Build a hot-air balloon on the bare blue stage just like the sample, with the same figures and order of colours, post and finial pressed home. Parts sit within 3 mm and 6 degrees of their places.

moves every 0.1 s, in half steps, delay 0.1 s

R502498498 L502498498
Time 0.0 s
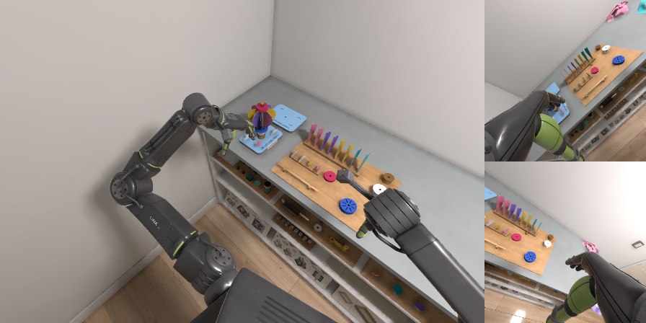C553 R577647313499600499580501560096t515488623i521606624m504606625r487607622l472604602e596620235 L490651384501600500420501440096t515512623i521394624m504394625r487393622l472396602e416645339

R502494498 L502494498
R500484498e498484502 L502482498e500486500
R499468496e498468502 L500466498e498470500
R501454496e498456502 L500454498e500458500
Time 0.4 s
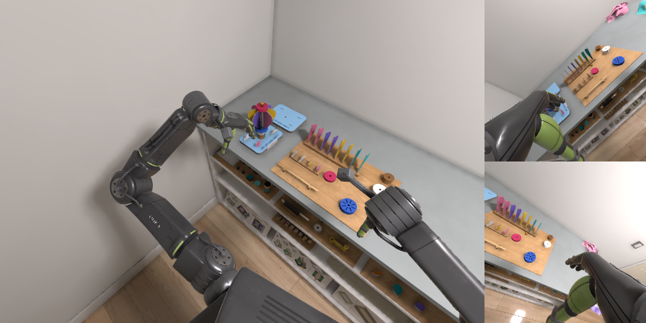C553 R577644313499600499580501560096t515488623i521606624m504606625r487607622l472604602e596619235 L490649384501600500420501440096t515512623i521394624m504394625r487393622l472396602e416643339

R502446498e496454503 L502446498e502454502
R500448498e494454503 L502446498e502454502
R500456498e496458503 L500454498e500458500
R500460498e498460502 L499458496e500462500
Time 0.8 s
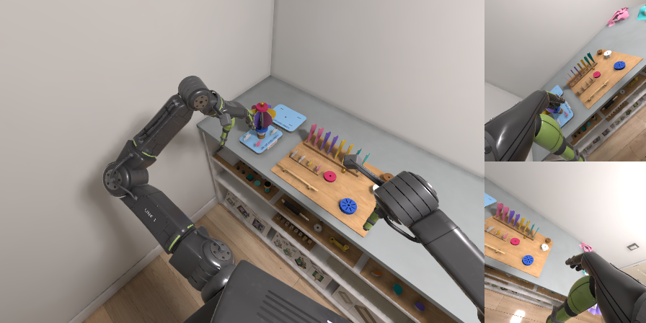C553 R577634313499600499580501560096t515488623i521606624m504606625r487607622l472604602e595609235 L490638384501600500420501440096t515512623i521394624m504394625r487393622l472396602e417633339

R500460498e498460502 L501458496e500462500
R501458496e498460502 L502458498e500462502
R501458496e498460502 L500458498e500462500
R502458498e498460502 L499458496e500462500
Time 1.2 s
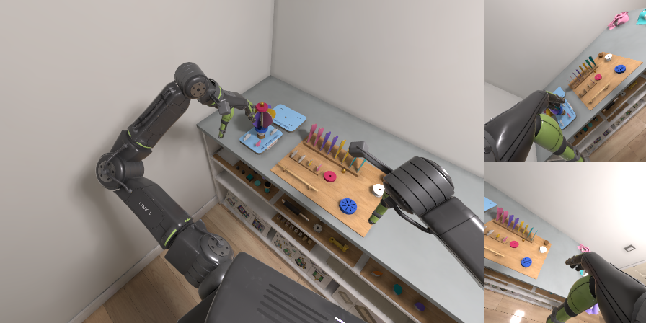C553 R577625313499600499580501560096t515488623i521606624m504606625r487607622l472604602e595601235 L490630384501600500420501440096t515512623i521394624m504394625r487393622l472396602e417625339

R500462498e498460502 L499460496e498464500
R499468496e502464502 L502466498e496466501
R499482496e504476501 L502480498e496478499
hold
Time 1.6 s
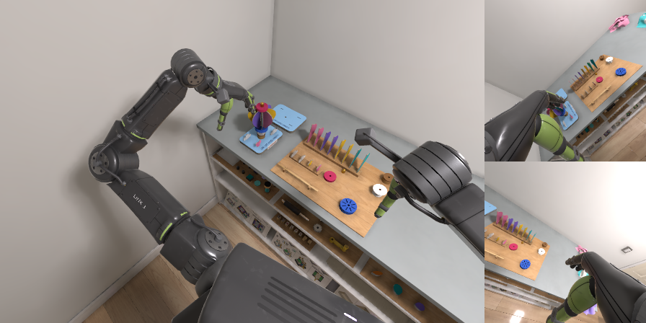C553 R577618313499600499580501560096t515488623i521606624m504606625r487607622l472604602e595592235 L490622384501600500420501440096t515512623i521394624m504394625r487393622l472396602e416617339

L499498496
hold
hold
L497496494502502500500
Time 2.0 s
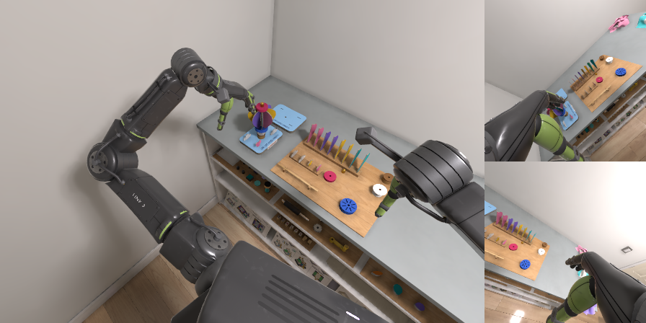C553 R577618313499600499580501560096t515488623i521606624m504606625r487607622l472604602e596591235 L490622384501600500420501440096t515512623i521394624m504394625r487393622l472396602e416616339

L485496480508508499500
L473496463514514496500
L464494446519520493500
L463494434523524489500
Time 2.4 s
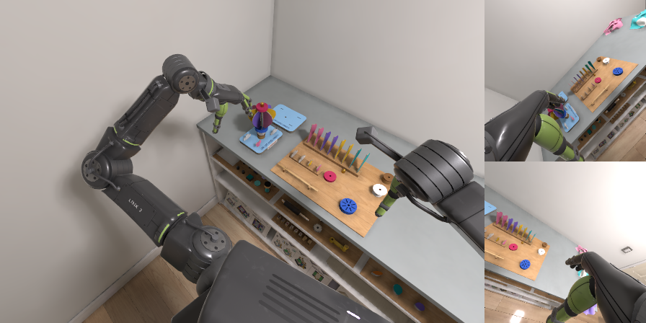C553 R577618313499600499580501560096t515488623i521606624m504606625r487607622l472604602e596591235 L487622380503600507416506446096t515512623i521394624m504394625r487393622l472396602e412618335

L467488424522526487500
L471484419522524483500
L470478413524522481500
L465474404523518479500
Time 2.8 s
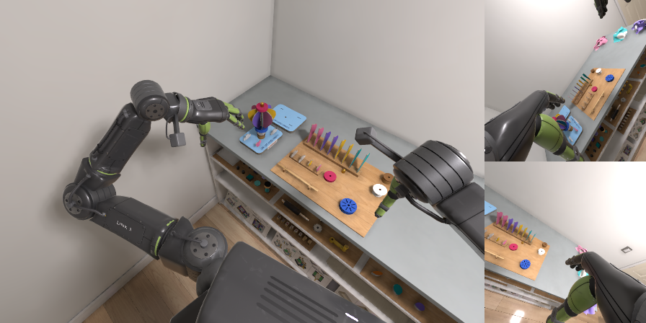C553 R577618313499600499580501560096t515488623i521606624m504606625r487607622l472604602e596591235 L480620364517596524410524465096t515512623i521394624m504394625r487393622l472396602e402628321

L454476399519512479500
L448482398517508477500e488588445
L442490401515504478500e505606477
L438500403513498480500e521604507
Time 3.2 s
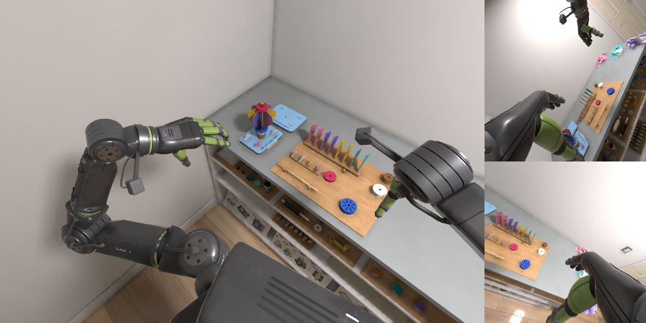C553 R577618313499600499580501560096t515488623i521606624m504606625r487607622l472604602e596591235 L471616343534586537413544478096t515512623i521394624m504394625r487393622l472396602e397644307

L439512405509492481500e527594508
L439522407505488481500e526582496
L441534411505486481500e530574496
L446542415504484483500e529566494
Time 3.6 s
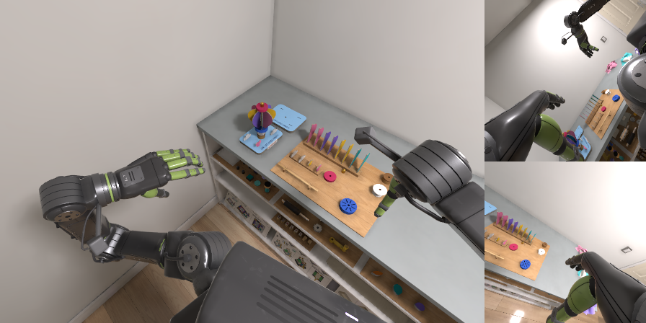C553 R577618313500600499580501560096t515488623i521606624m504606625r487607622l472604602e596591235 L458619323544577546422559477096t515512623i521394624m504394625r487393622l472396602e403666307

L456540429502484486500e524546501
L469534448501486490500e518532500
L482520470499492494500e510516497
L494504489
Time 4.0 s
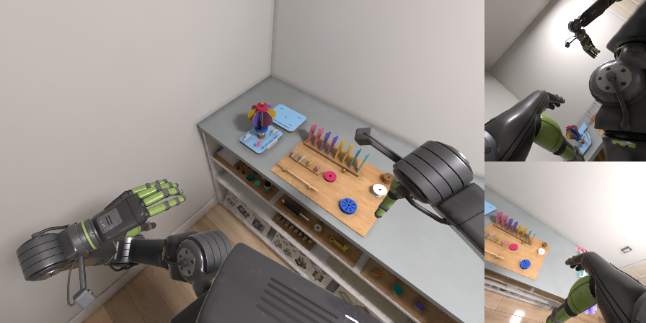C553 R577618313500600499580501560096t515488623i521606624m504606625r487607622l472604602e596591235 L450628310547570554432567471096t515512623i521394624m504394625r487393622l472396602e408677307

hold
hold
hold
hold
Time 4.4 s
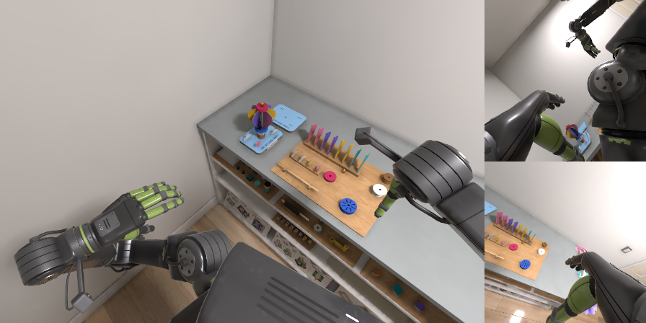C553 R577618313500600499580501560096t515488623i521606624m504606625r487607622l472604602e596591235 L449628310547571553432567471096t515512623i521394624m504394625r487393622l472396602e409678306

L504496497
hold
L502496498
hold
hold
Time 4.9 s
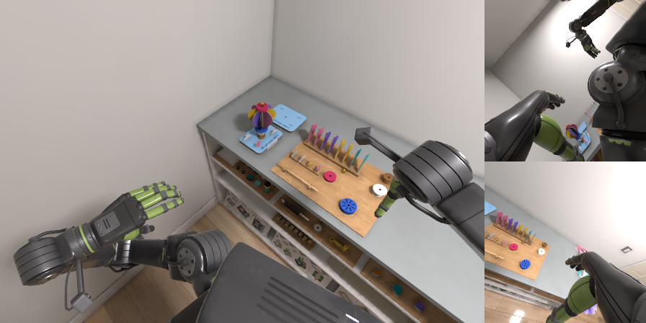C553 R577618313500600499580501560096t515488623i521606624m504606625r487607622l472604602e596591235 L449627310547571553432567470096t515512623i521394624m504394625r487393622l472396602e408677306

hold
R502500498500500502500
R498502498501498506500
R494508501501496510500
R490512501502494516500e509508495
R484516500503492524500e513510490
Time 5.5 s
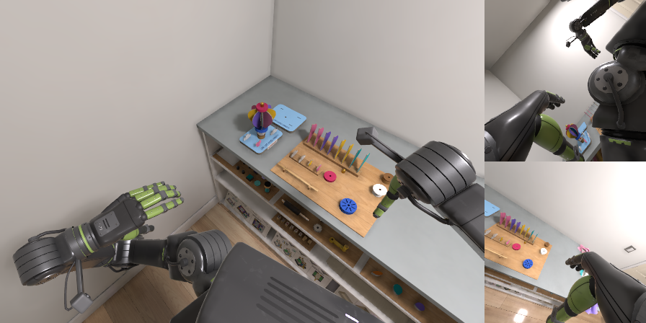C553 R575619313496600500579504561096t515488623i521606624m504606625r487607622l472604602e597592235 L449627310547571553432567470096t515512623i521394624m504394625r487393622l472396602e408677306

R478516499504490530500e517516490
R472516500505488536500e521522489
R467514498506488542500e524524487
R463510497508488547500e526528482
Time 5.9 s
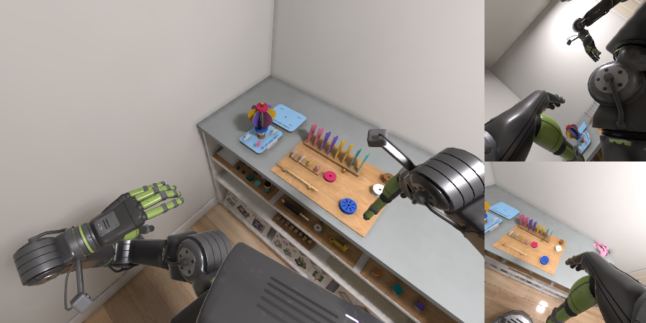C553 R569622313475597501572518567096t515488623i521606624m504606625r487607622l472604602e600595233 L449627309547571553432567470096t515512623i521394624m504394625r487393622l472396602e408677306

R457504494509488553500e528532480
R452494490510490557500e529536478
R452480486513492563500e531538474
R453468484513492569500e532544467
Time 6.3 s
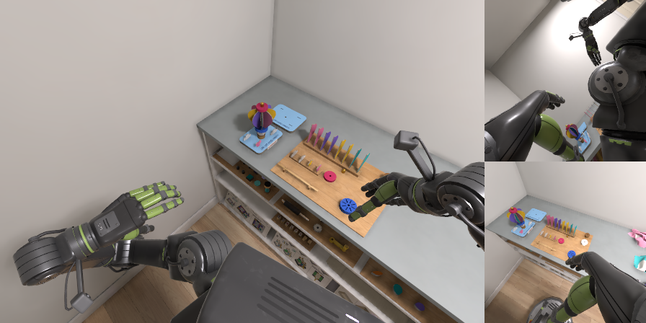C553 R558622313440580503555539574096t515488623i521606624m504606625r487607622l472604602e606602228 L449627310547571553432567470096t515512623i521394624m504394625r487393622l472396602e408677306

R459452481514494575500e530544466
R468436476515498579500e529546460
R480420472513502583500e526546456
R496410470514506587500e524548452
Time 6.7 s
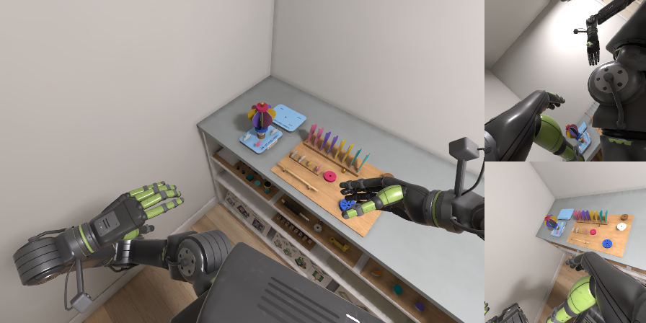C553 R548611309407537506527554580096t515488623i521606624m504606625r487607622l472604602e613611221 L449627310547571553432567470096t515512623i521394624m504394625r487393622l472396602e408677306

R516402470512510589500e521550449
R538400469510512589500e519550445
R560406468506516592500e514548442
R583416469501522593500e510546438
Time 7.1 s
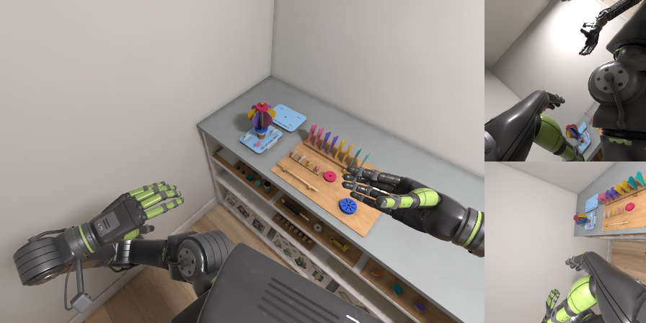C553 R550588303405473514497555584096t515488623i521606624m504606625r487607622l472604602e618621210 L449627310547571553432567470096t515512623i521394624m504394625r487393622l472396602e408678306

R601434472495526594500e505546437
R618456476490528592500e502544437
R630488478482532591500e497540432
R636520479476534590500
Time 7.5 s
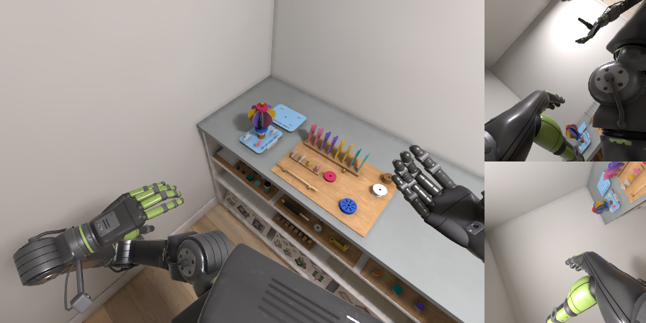C553 R572572299447421531477549584096t515488623i521606624m504606625r487607622l472604602e619630196 L449627309547571553432567470096t515512623i521394624m504394625r487393622l472396602e408678306

R636554477469534587500e488534429
R632584474463534586500e482526428
R624612465457534585500e477526422
R613632452455532585500e471518421
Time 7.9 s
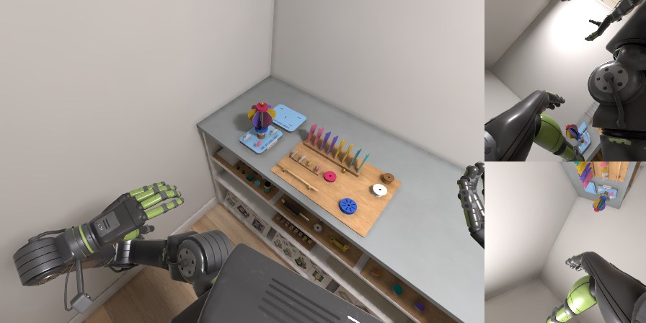C553 R604583295514418556467550580096t515488623i521606624m504606625r487607622l472604602e617637180 L449627309547571553432567471096t515512623i521394624m504394625r487393622l472396602e408678306

R599646438455532585500e465508420 L502498500
R584650420457532587500e459506419
R572648403462534590500e450496418
R558638389468538591500e446488418
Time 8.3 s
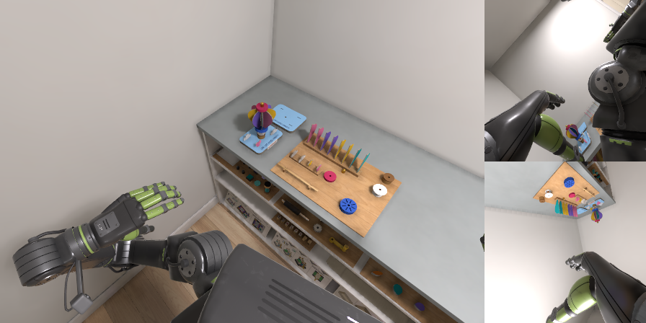C553 R627615282567467566453551572096t515488623i521606624m504606625r487607622l472604602e609640162 L449627309547571553432567471096t515512623i521394624m504394625r487393622l472396602e408678306

R540624379476540590500
R523610376484542587500
R508588378489544582500
R492576384490544578500
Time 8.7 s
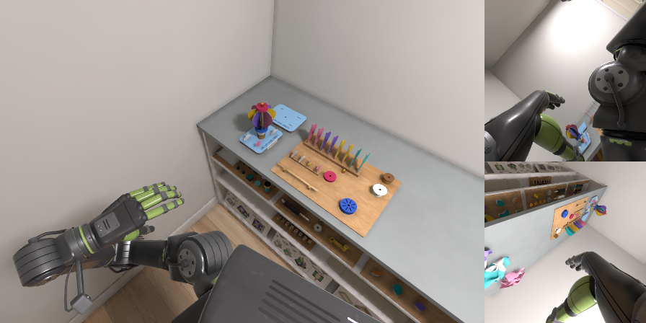C553 R637645255584531544448531579096t515488623i521606624m504606625r487607622l472604602e596637145 L449627309547571553432567471096t515512623i521394624m504394625r487393622l472396602e408677306

R477564392494544574500
R468550401495542567500e432468459
R462536412496540563500e435466465
R457524423500538559500e438468472
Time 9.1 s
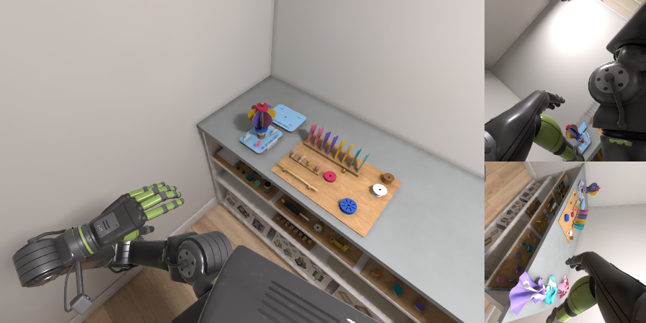C553 R632661229565575516464511593096t515488623i521606624m504606625r487607622l472604602e581631133 L449627309547571553432567471096t515512623i521394624m504394625r487393622l472396602e408677306

R455516436501536552500e440472476
R456508443500532546500e445474481
R459502453500528542500e452474486
R462498461501526536500e454474490
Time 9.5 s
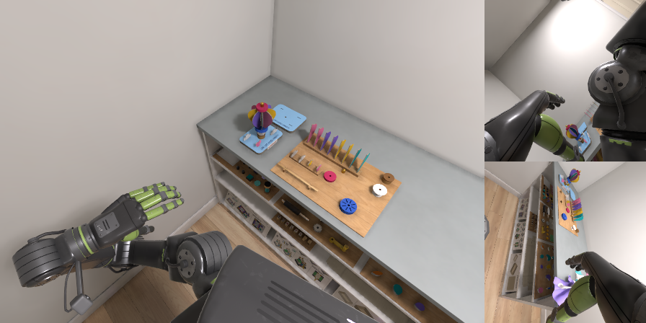C553 R621666213533594502488502599096t515488623i521606624m504606625r487607622l472604602e568625128 L449627309547571553432567471096t515512623i521394624m504394625r487393622l472396602e408677306

R466496470502524532500e461478493
R471494478502520526500e465480495
R477494483501516522500
R482494486500512518500
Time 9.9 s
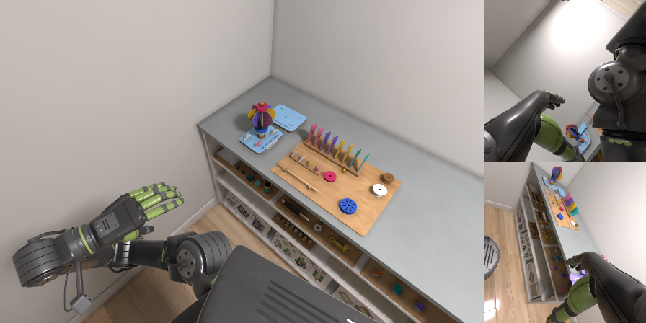C553 R612665205510600500506500600096t515488623i521606624m504606625r487607622l472604602e559620126 L449627309547571553432567471096t515512623i521394624m504394625r487393622l472396602e408677306

R489494491502508512500
R494496497501506506500
R498498500
hold
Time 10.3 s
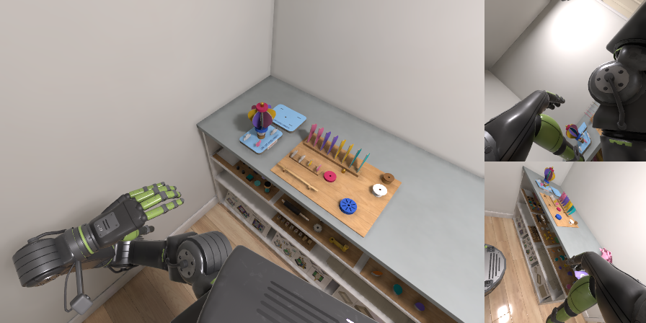C553 R609664203501600500514500599096t515488623i521606624m504606625r487607622l472604602e556619126 L449627309547571553432567471096t515512623i521394624m504394625r487393622l472396602e408677306

hold
hold
hold
R503498504
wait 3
B502502503
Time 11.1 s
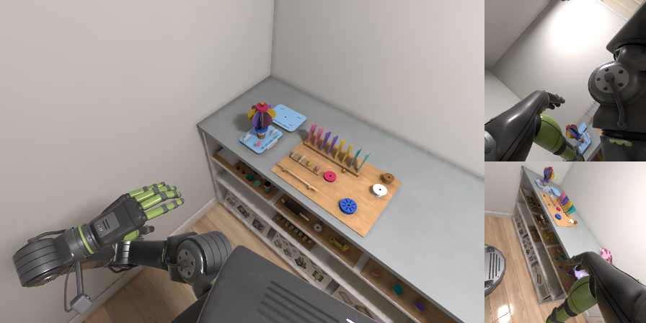C553 R609664203500600500514500599096t515488623i521606624m504606625r487607622l472604602e556618126 L449627309547571553432567471096t515512623i521394624m504394625r487393622l472396602e408677306

B507507510
B513513519
B518519527
B523525535
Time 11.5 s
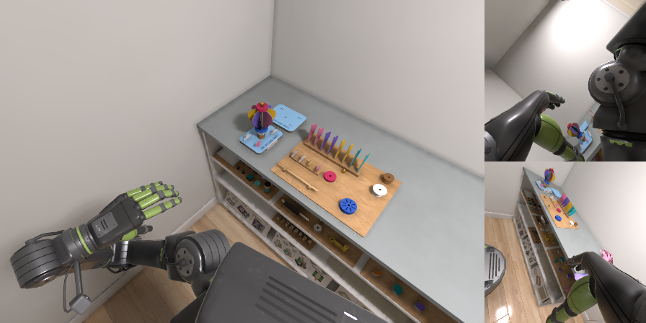C553 R610664209501600501511499599096t515488623i521606624m504606625r487607622l472604602e560618132 L448627310545570555433567469096t515512623i521394624m504394625r487393622l472396602e407677308

B529531542
B533536549
B536541556
B539544561
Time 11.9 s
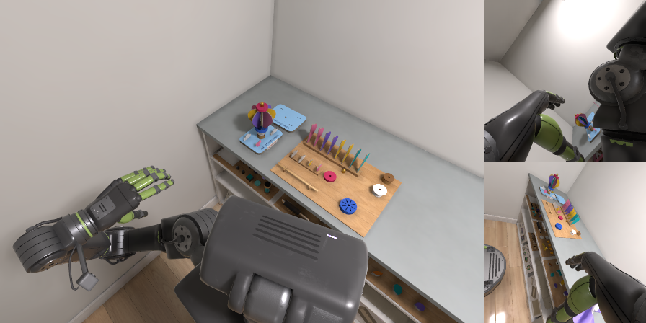C553 R615664241500600500499500600096t515488623i521606624m504606625r487607622l472604602e575618157 L441627322538571560437567461096t515512623i521394624m504394625r487393622l472396602e401678313

B542547565
B544550568
B546553571
B547554573
